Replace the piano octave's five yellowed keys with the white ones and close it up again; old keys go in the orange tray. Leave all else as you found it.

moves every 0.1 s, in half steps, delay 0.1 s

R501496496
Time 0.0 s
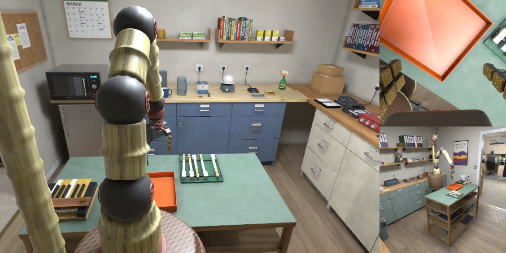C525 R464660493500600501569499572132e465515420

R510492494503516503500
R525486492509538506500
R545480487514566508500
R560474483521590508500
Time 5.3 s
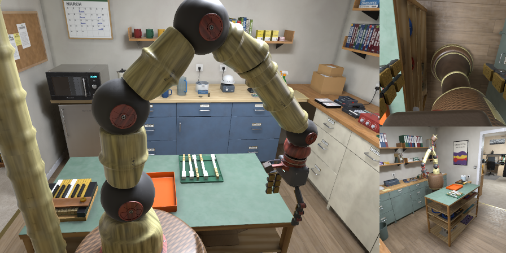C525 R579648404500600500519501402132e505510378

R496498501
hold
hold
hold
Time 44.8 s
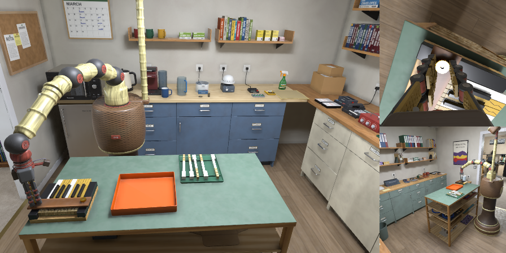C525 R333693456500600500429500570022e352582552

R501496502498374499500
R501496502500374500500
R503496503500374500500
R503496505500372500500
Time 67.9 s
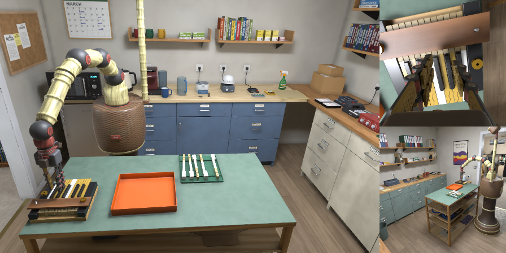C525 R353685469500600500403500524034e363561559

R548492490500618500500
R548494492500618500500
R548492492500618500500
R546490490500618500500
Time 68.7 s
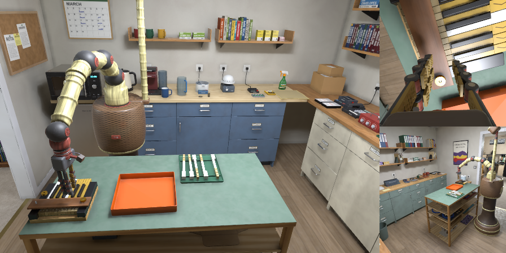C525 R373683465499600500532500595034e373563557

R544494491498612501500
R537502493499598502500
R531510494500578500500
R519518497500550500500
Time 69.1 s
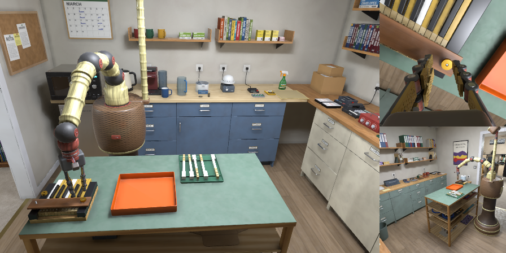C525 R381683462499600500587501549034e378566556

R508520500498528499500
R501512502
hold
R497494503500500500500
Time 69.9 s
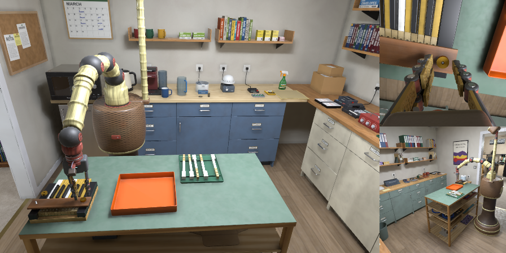C525 R383687462499600500595501532034e378568555

hold
R497496503
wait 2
R498496501
hold
R498500501501502498500
R499508502501504498500
R499516502
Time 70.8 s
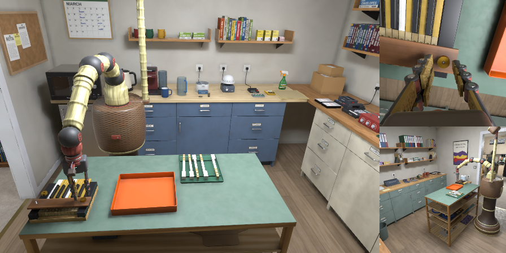C525 R383688462500600500595500531034e378569555

R502520501498504499500
R501518502
R499514504500504500500
R497508503500502500484
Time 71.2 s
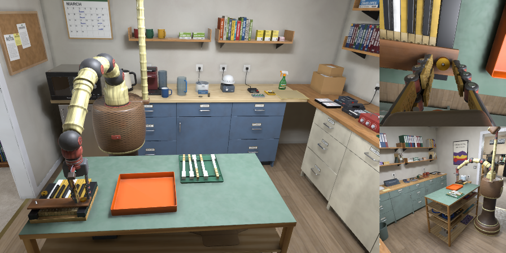C525 R383692461500600500596500529034e378572554

hold
R499498502
R499496502500498500500
hold
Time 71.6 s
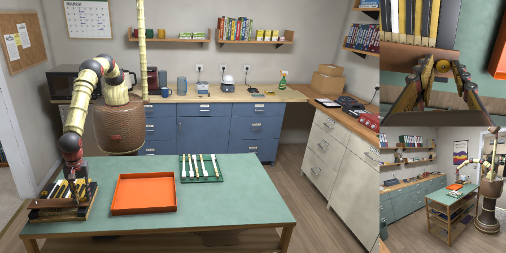C525 R383693461500600500596500528026e378572554

hold
hold
R497496503498500499492
hold
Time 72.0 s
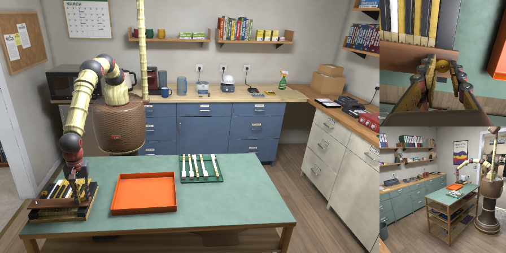C525 R384693461500600500596500529023e378572554

hold
R497496503500450500500
R498496501500402500500
R498496501500376500500
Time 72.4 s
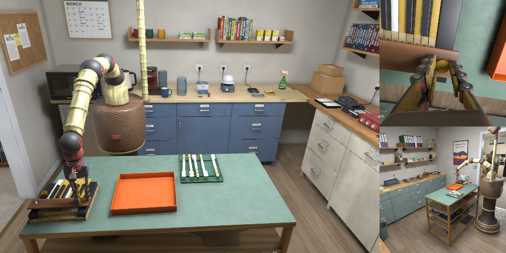C525 R383693462500600500587500548022e378572554

R498496499499374498500
R498496501499372498504
R498496501499372498500
R498496501498372499500
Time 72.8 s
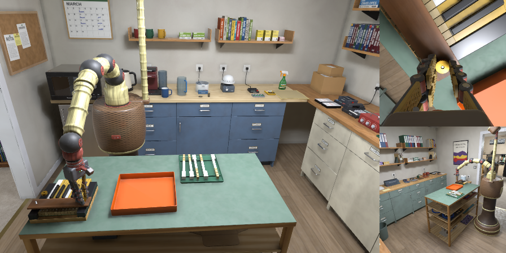C525 R383693461500600500518500598022e378572554

R498496501499374498500
R499496502499374498500
R499496502498374499500
R499496502498372499500
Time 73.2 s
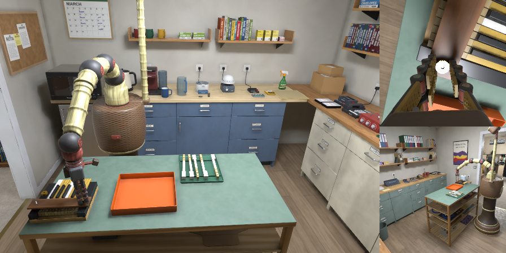C525 R383693461501600500434500576022e378572554

R499496502498372499500
R499496502499374498500
R499496502499374498500
R497496503501374498500
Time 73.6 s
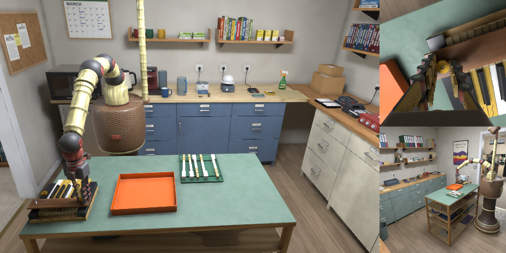C525 R383693461500600500400500496022e378572554

R497496503498372499500
R497496503499374498500
R497496503501374498500
R497496503500374500500
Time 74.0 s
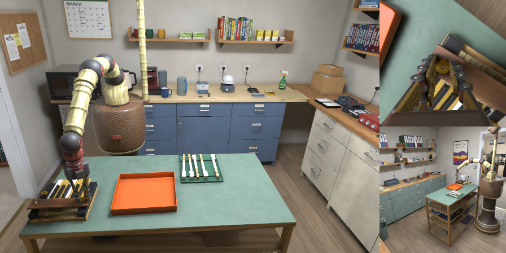C525 R384693461501600500440500420022e378572554

R497496503498372499500
R497496503498372499500
R497496503498372499500
R498496501498374499500
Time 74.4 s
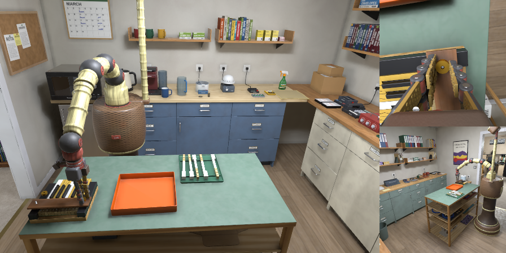C525 R384693461501600500525500403022e378572554

R498496501498374499510
R496496501498374499500
R496496501499382498500
R496496501499424498500
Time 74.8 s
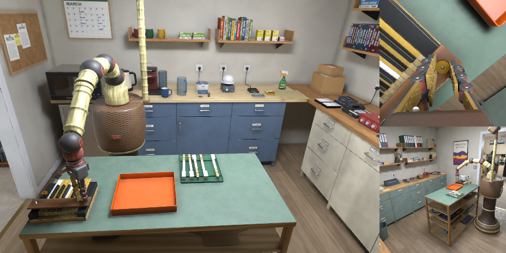C525 R384693462500600501591500458022e378573553

R498496501498478499500
R499498504500544500500
R501496504500594500500
R499496504499620502500
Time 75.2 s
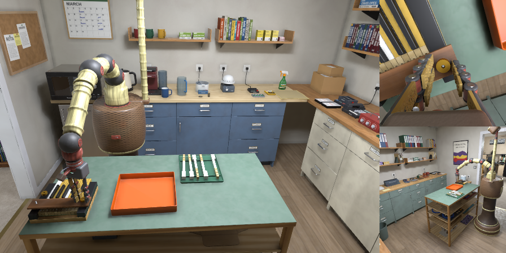C525 R383693461501600500591500459032e378572554

R499496504499626502500
R499496502500626500500
R498496501500628500500
R498496501502628501500
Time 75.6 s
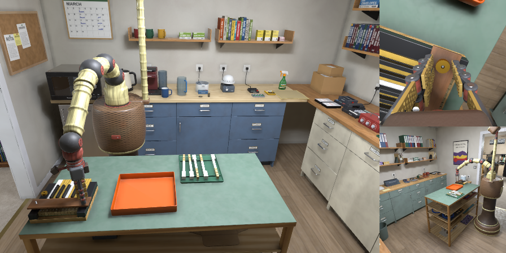C525 R383693461501600500527499404032e378572554

R499496504502626501500
R499496502502626501500
R499496504501626502500
R499496504499628502500
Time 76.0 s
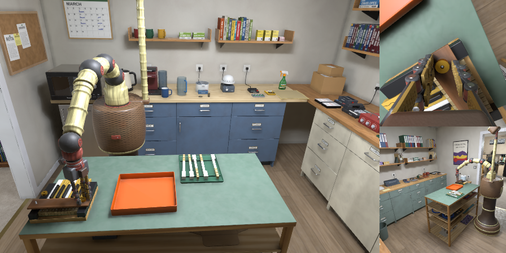C525 R383693461501600500441501419032e378572553

R499496504500628500500
R497496503500628500500
R498496501502626501500
R499496502502626501500
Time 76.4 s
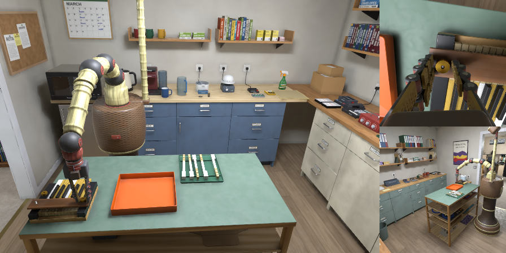C525 R383693461500600500400500495032e378572554

R499496502500626500500
R499496504499628502500
R499496504501628502500
R499496504502626501500
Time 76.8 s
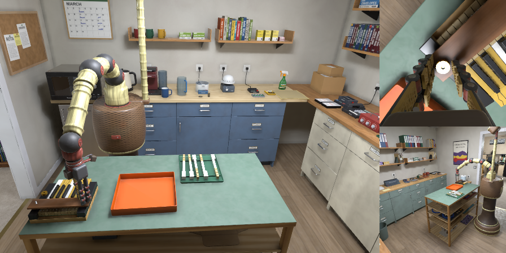C525 R383693461500600500434500575032e378572554

R498498501500626500500
R497498503500628500500
R499496504500628500486
R499496504499626502500
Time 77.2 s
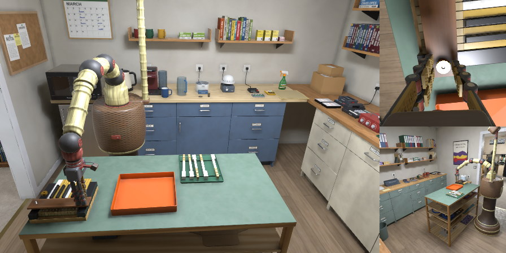C525 R383693461501600500517500598032e378572554

R499496502499618502500
R499496502500576500500
R499496502500522500500
R498496501500456500500
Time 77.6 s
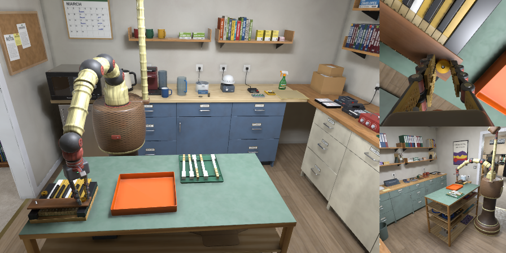C525 R384693461501600500574500567023e378572554

R498494501498406499492
R498494501499378498500
R498494501499372498500
R498494501498372499504
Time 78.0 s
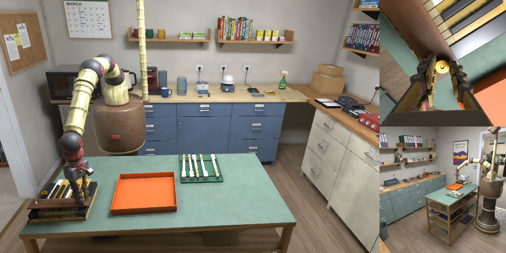C525 R384693462501600500519500598022e378572554

R498494499498372499500
R498494499498372499500
R498494499499374498500
R498494499499374498500
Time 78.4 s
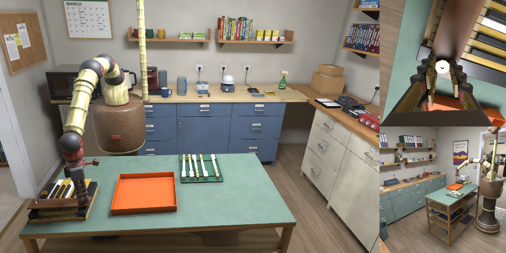C525 R383693462500600500435500576022e378572553

R498496501499374498500
R498496501499372498500
R499494502499372498500
R499494502499372498500
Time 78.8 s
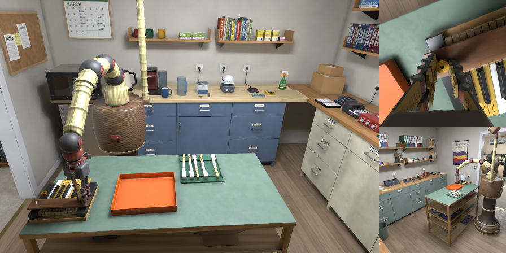C525 R383693461500600501400500497022e378572553

R499494502499374498500
R499494502499374498500
R499496502499374498500
R499496502499372498500
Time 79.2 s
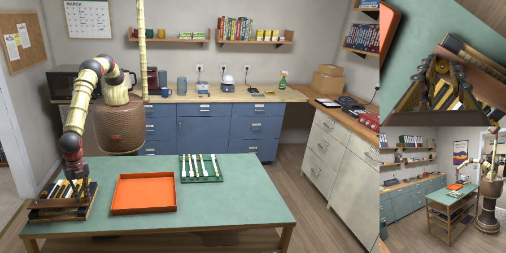C525 R383693461500600500440500420022e378572554

R499494502499372498500
R499494504498372499500
R499494504498372499500
R497496503498374499500
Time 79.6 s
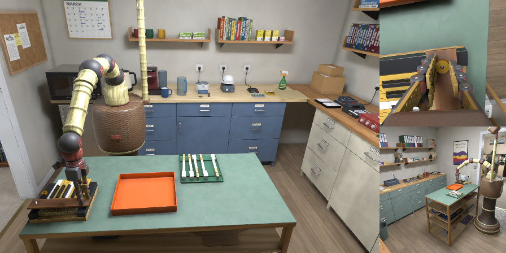C525 R383693461500600500525500403022e378572554

R497496503498374499510
R497496503499372498500
R497496503499380498500
R497496503498422499500
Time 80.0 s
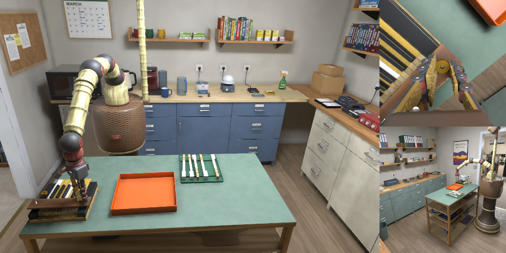C525 R384693461500600500591500459022e378572553

Re501528496
hold
hold
R499496502501500498500
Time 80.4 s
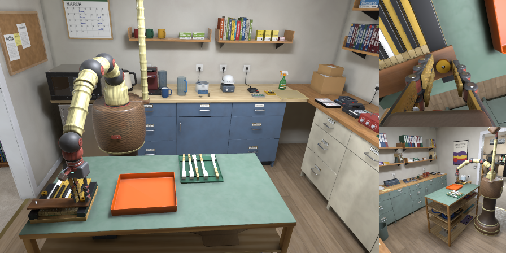C525 R383693461500600500598500481032e378572554

hold
R498496501500500500500
hold
R499496504
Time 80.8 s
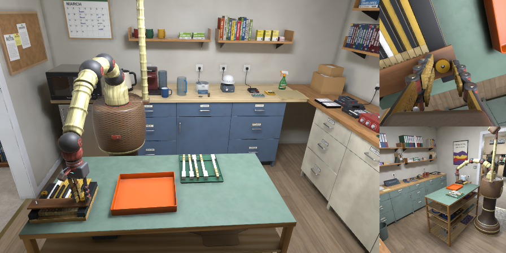C525 R383693461500600500598500481032e378573554

hold
hold
R499496504500550500500
R499496504500600500500
R499496502500624500500
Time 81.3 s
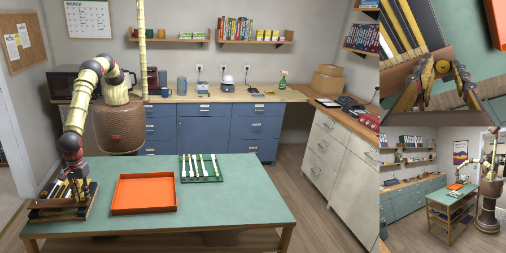C525 R383693461501600500592500460032e378572554

R498496501502626501500
R498496501502626501500
R497496503501626502500
R499496504499626502500
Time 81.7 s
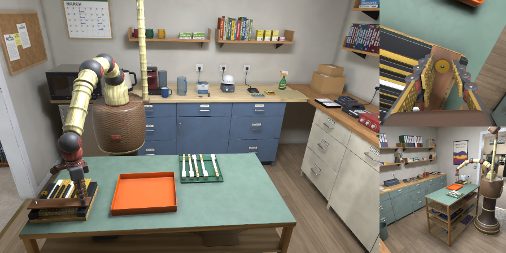C525 R383693461501600500527500404032e378573554

R499496504499628502500
R499496502500628500500
R499496502502626501500
R499496502502626501500
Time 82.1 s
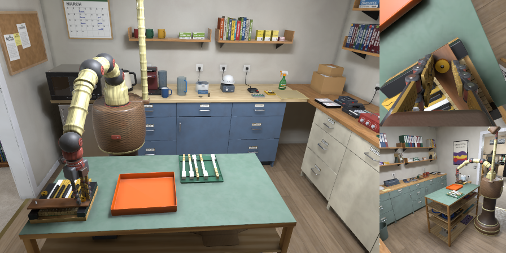C525 R383693461500600500442500419032e378572554

R499496504500626500500
R497496503500626500500
R497496503500626500500
R499496504502628501500
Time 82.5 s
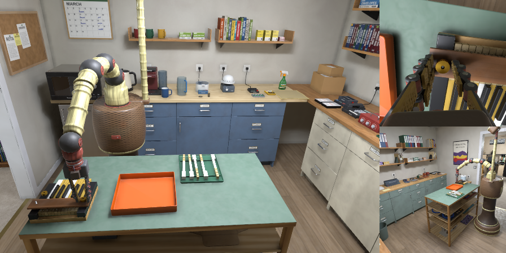C525 R383693461501600500400501494032e378572554

R499496502502628501500
R499496502501626502500
R498496501499626502500
R499496504500626500500
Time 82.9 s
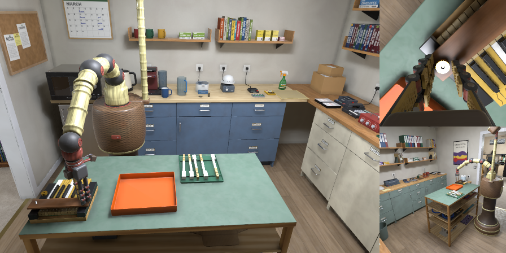C525 R383693461500600500433500574032e378572554

R499496504500626500500
R499496504502626501500
R499496502500626500500
R498496501499628502500
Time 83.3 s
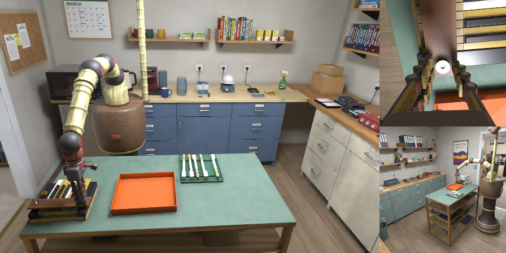C525 R383693461501600500515500599032e378572554

R497496503499628502486
R499496504502626501500
R499496504500618500500
R499496502500576500500
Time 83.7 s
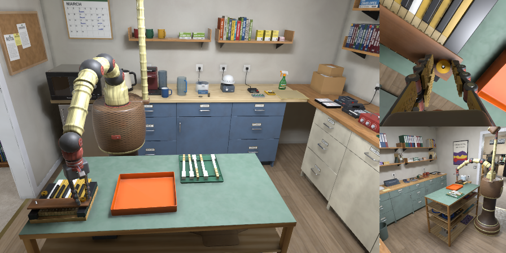C525 R383693461501600500586499550030e378572554

R499496502500522500500
R498496501500456500500
R498496501498406499492
R498496501498378499500
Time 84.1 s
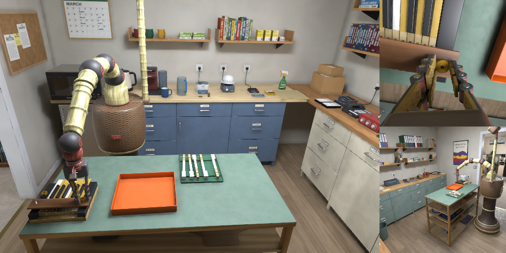C525 R384693461500600500587499549022e378572554

R498496501498372499500
R498496501499372498504
R498496501499374498500
R498496501499374498500
